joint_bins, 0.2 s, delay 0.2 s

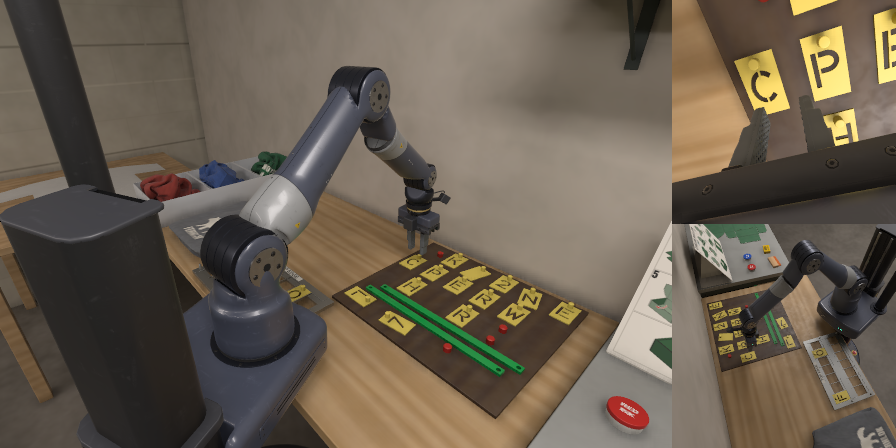R joints 17 57 70 -1 48 8, 592 -169 79, 8 -3 -100, -42 -91 0, 32. Torso joints 549. Base. Camera -352 -372 625, 80 40 -45, 44 -90 -1

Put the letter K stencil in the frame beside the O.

135 150 85 131 146 119 74 128 128 128 128
